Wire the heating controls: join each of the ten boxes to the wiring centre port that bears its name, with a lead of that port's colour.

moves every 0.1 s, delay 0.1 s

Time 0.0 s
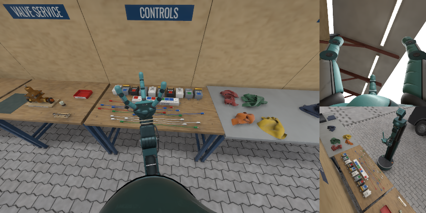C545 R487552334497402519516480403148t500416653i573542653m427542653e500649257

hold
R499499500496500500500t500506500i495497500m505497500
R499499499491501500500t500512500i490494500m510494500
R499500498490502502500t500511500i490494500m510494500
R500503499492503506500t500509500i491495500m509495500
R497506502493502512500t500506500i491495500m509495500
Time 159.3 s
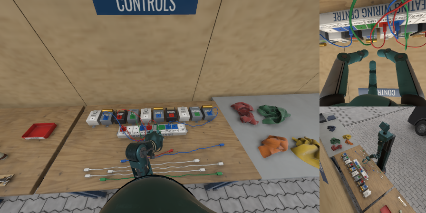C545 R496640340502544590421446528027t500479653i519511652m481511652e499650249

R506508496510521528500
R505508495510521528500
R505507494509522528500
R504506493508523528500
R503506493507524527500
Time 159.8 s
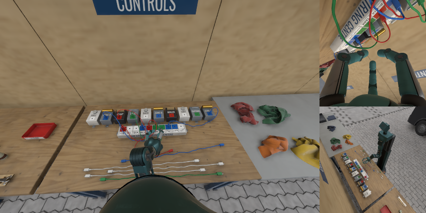C545 R499643337518533593470412537027t500479653i519511652m481511652e502650243

R502506492507524526500
R501505492507525525500
R501505491507526525500
R502504490506527525500
R502504489505527524500
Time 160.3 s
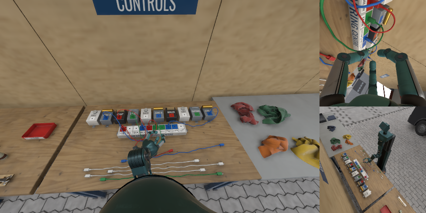C545 R501646333542536583527407526027t500479653i519511652m481511652e503650242

R503504489505528523500
R503504489505529522500
R503504489506529521500
R504504489506530520500
R505505491507531519500
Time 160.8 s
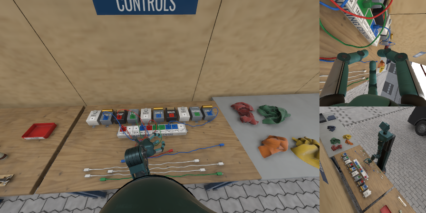C545 R503649326562550561566425494027t500479653i519511652m481511652e501650245

R505507493507531517500
R505508495508531516500
R505509497509532516500
R506511498510533515500
R507514497509531514500
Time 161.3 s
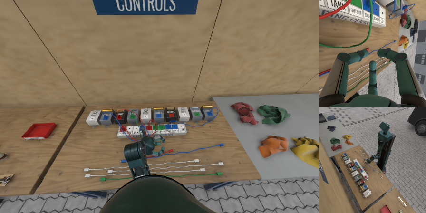C545 R506653323570564531568451446027t500479653i519511652m481511652e499650249

R510520496507523510500
R512525496505515506500
R510522496503507502500
R506514497
R502506499500500500500
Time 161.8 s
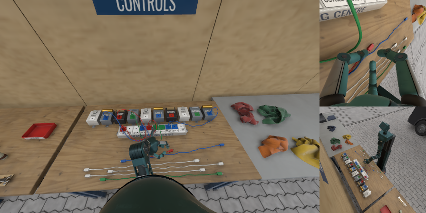C545 R510663321569571515553465423027t500479653i519511652m481511652e501650246

hold
hold
R500500500
hold
hold
R514511503500495500500
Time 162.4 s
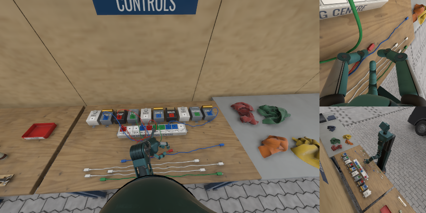C545 R511664321569571515553465423027t500479653i519511652m481511652e501650245

R526521505500490500500
R526524504500492500500
R516519503
R508514503
R504510502t500503500i498499500m502499500
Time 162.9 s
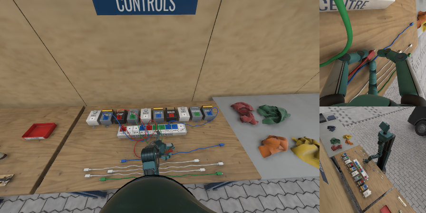C545 R520673323567571522560465428027t500479653i519511652m481511652e503650238

R502506501t500505500i496498500m503498501
R502506501t500505500
R502508502t500504500i496498500m502499501
R501510502i496498500m499500501
Rt500499500i496498500m497502501
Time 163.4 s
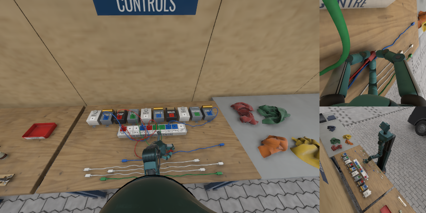C545 R521674324567570522560465428016t500484652i515509652m486508651e503650238

R501509502i496498500
Ri496498500m497502502
Ri496498500m496502502
Ri496498500
Ri496497500
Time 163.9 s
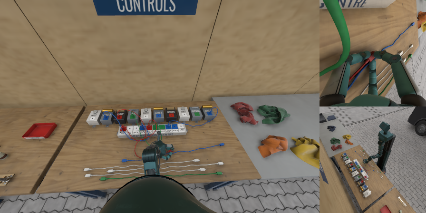C545 R521674324568570522560465428012t500484652i510506653m486508650e503650238

Ri496497500m495503503
Rt500501500i497498498m498501502
Rt500505498i492496495m503498499
R500508502
R500501502m503498500
R500492501
R497479501
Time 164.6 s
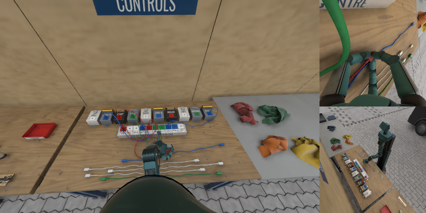C545 R521674323567571522560464429009t500485652i506504651m486508650e503650237

R494471499t500505498i494497497m505497498
R494478498t500506498i494497497m507496497
R497491498t500507497i493496496m508495496
Rt500508497
Ri493496496m508495496
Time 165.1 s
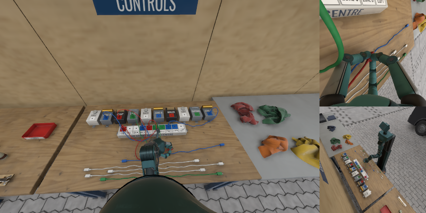C545 R519665323567571522560465428005t500486652i502501649m486508651e503650241

hold
Rt500508496m509495496
R500498500t500510495i491495494m511494494
R501486503501501502500t500512494i489493492m514492493
R502472508502502506500t500513494i488493492m514492492
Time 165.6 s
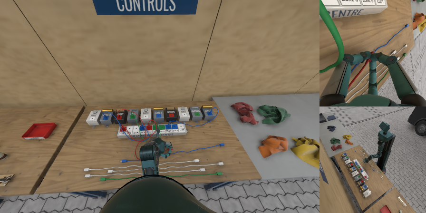C545 R519665323567571522560465428004t500486652i501501649m486508651e502650241

R504459514504505513500m514492492
R506454520506509520500t500514493i487493491m515491491
R508455526508511524500t500516491i485491488m518490489
R509459531508510525500t500514492i487493490m516491491
R511465535506509526500t500513493i489493491m514492492
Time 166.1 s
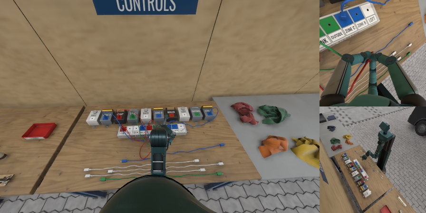C545 R521644332546586522557490419003t500487652i500500649m486508651e502648263

R512471539503508526500
R513478541500507527500
R513484542498506527500i488493491m516491491
R513490542496506527500t500515492i485492489m518490490
R512495540495505526500t500517491i483490487m520488488
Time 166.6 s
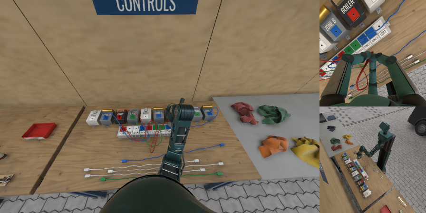C545 R526632352505598519544515412003t500487652i500500649m486508651e517635290

R511501538496505525500t500518490i482490486m521488487
R510506536496504524500
R509511533496504522500
R508515532497504520500
R507519531497504518500
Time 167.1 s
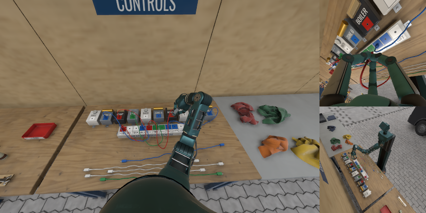C545 R530634370465593511529522407003t500487652i500500649m486508651e530624299

R506523529498504515500
R505527529499503509500
R505531528500501504500
R503528524
R502524518
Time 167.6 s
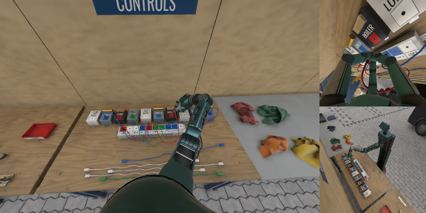C545 R533645385447585510520523405003t500487652i500500649m486508651e535614305

R500516512
R500509506
R500504502t500516491i485491488m518489489
Rt500513494i489494492m515492492
hold
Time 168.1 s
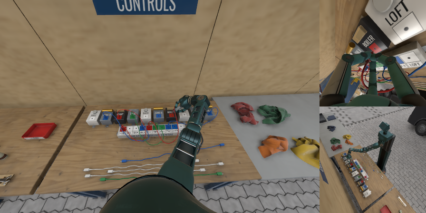C545 R533651389448585510520524405003t500487652i500500649m486508651e536610308

Rt500513493
Rt500514493i488493491
hold
hold
R498503501500499494500t500513493i489494492m514492492
R495506502500497490500t500512494i490494493m513492493
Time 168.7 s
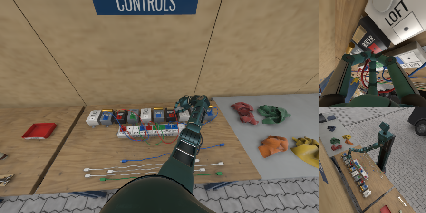C545 R533651389449585510521524405003t500487652i500500649m486508651e536610308

R493507501500497492500t500511494i491495493m512493493
R494506499i491495494m512493494
R496506498t500511495
R497505498i492495494
R497504498m511493494
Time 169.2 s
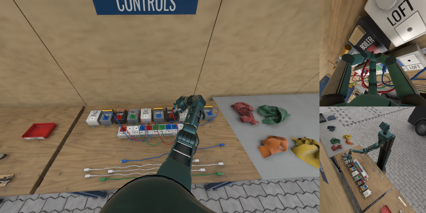C545 R531655389457590509525522406003t500487652i500500650m486508651e532613308

R496503499
R497503499
R498503500
R500505500
R500506500
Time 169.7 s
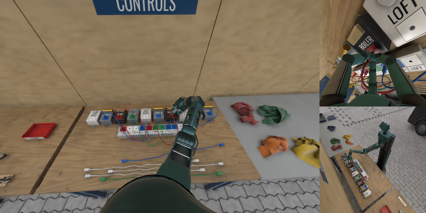C545 R530656389457590509525522406003t500487653i500500649m486508652e531614307

R500505500t500513494i490494493m514492493
Rt500514493i488493492m516491491
Rt500515492i487493491
hold
R499504500t500517490i485491488m519489488
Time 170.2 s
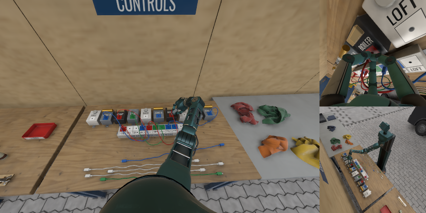C545 R530657389457590509525522406003t500487652i500500649m486508651e532614308

R499505500t500519489i483490486m522487486
R499506500i482490485
R499507500t500519489m522487486
R499508500
R498508500
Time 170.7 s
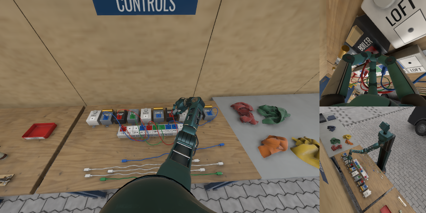C545 R530657389457590510525522406003t500487652i499500649m486508651e532614308

hold
hold
R500505500t500525484i476486478m529484479
R501503499500500500500i476486477m529483478
R501502500t500519489i484491486m523487485
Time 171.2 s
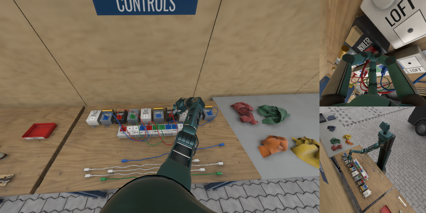C545 R531658389456590510525522406003t500487652i499499649m487508651e532614308

R501502500t500506496i502501498m510494496
Rt500497500i514508503m500500501
Rt500495500i517510504m498501501
Ri516509505
R500501500t500497500i508505502m498501500
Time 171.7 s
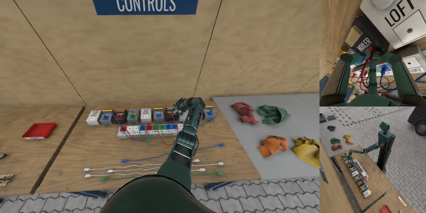C545 R531658389456589510525523406015t500483652i511507651m485509652e532614307

R497496501499500498500t500497500i504502500m497502500
R494492501499500496500
R493489501499500494500m499501500
R492490501499500494500
R493489501499499495500
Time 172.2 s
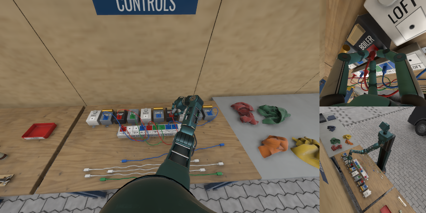C545 R529656389461592509526520406024t500480652i517510652m482510652e530615307

R493490501499499496500
R493493501499499497500
R493497501
hold
hold
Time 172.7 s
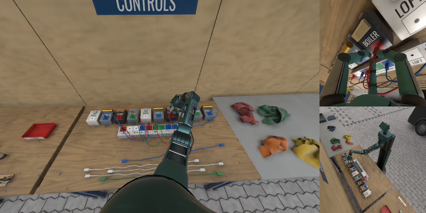C545 R526652389467594507529517406024t500480652i517510652m482510652e527615309

hold
Rt500504500i497498500m504498500
hold
Rt500504500m504498500
Rt500504500i497498500m504498500
Rt500504500i497498500m504498500
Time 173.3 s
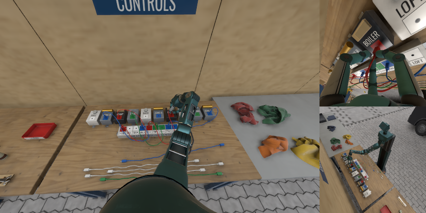C545 R526652389467594507529517406017t500484652i515509652m486508652e527615309

Rt500504500i496498500m504498500
Rt500504500i496498500m504497500
Rt500504500i496498500m505497500
Rt500504500i495497500m505497500
Rt500505500i499500499m505497499
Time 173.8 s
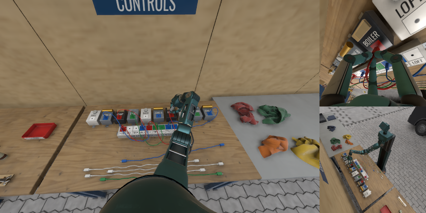C545 R526652389467594507529517406007t500490652i512507653m491505653e527615309

Rt500505500i499500499m501499499
Rt500505497i492495496m508495495
Rt500515491i479488488m521488486
Rt500524483i468482476m532482474
Rt500524484
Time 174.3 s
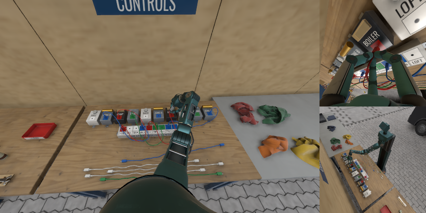C545 R526652389467594507529517406004t500492653i511506653m492505653e527615309

Rt500520488i474485481m527484480
R499501500t500516491i479488486m522487485
R502502499t500511494i485491491m517490490
R503503499t500507496i491495495m512493494
R503504499t500506497i494496497m510494495
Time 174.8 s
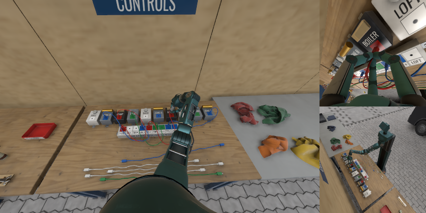C545 R527652389467594507529517406001t500492653i508504652m492505653e527615309

R502505500
Ri493496496m511494494
R501505500t500508496i492495495m512493494
Ri490494495m513492493
Rt500509495i489494494m514492492
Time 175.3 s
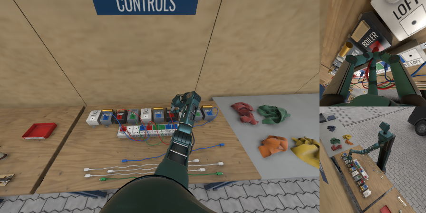C545 R527652390466594507529518406002t500492653i508505652m492505653e528614309

Rt500510494i488493493m515491491
R502505499t500511494i487493492m516491490
R503505499t500512493i486492491m517490489
R503507499t500513493i485491491m518489489
R502509499i484491490m519489488
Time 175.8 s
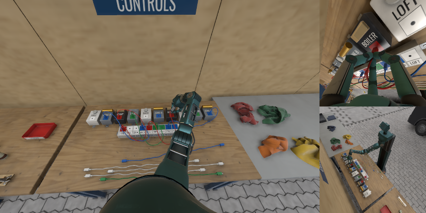C545 R528652389466594507529518406001t500492652i508504652m492505653e528614309

R501511499t500514492i483490489m520488487
R500513499t500515491i482490488m521488486
R500514499t500516491i481489487m522487485
R500513499t500517490i480489486m523487484
R501513498i480488485m524486483
